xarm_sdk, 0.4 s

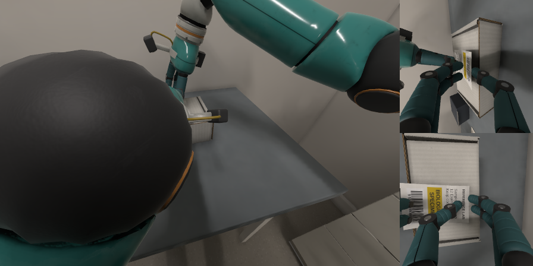R 537 -29 849, 14 33 -93, 99 4 16, 13, tips 0 -16 146, 12 11 147, -12 16 148. L 435 -27 858, 84 -15 -52, -51 10 -85, 14, tips 0 17 146, 12 -14 147, -12 -14 146. Base. Head -14 42. Camera 188 -20 1025, 72 -18 -67, -24 -97 0
right.set_servo_cartesian([536.9, -28.6, 849.1, 170.5, -18.9, 95.2])
right.set_gripper_position(86)
right.move_thumb(0.0, -16.3, 145.7)
right.move_index(11.5, 11.2, 146.7)
right.move_middle(-11.5, 16.0, 147.9)
left.set_servo_cartesian([435.3, -26.8, 858.3, -121.5, 0.3, -100.2])
left.set_gripper_position(95)
left.move_thumb(0.0, 17.3, 146.2)
left.move_index(11.5, -14.0, 146.8)
left.move_middle(-11.5, -13.7, 146.4)
base.move(0.0, 0.0, 0.0)
head.move(-13.9, 41.9)

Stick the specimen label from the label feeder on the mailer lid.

right.set_servo_cartesian([537.9, -31.3, 832.5, 170.8, -18.3, 94.8])
right.set_gripper_position(55)
right.move_thumb(0.0, -13.2, 146.7)
right.move_index(11.5, 10.9, 146.8)
right.move_middle(-11.5, 13.6, 147.6)
left.set_servo_cartesian([425.0, -28.5, 860.5, -122.0, -0.1, -102.6])
left.set_gripper_position(70)
left.move_thumb(0.0, 13.8, 144.3)
left.move_index(11.5, -13.8, 146.7)
left.move_middle(-11.5, -13.3, 146.5)
base.move(-0.2, 0.0, 0.0)
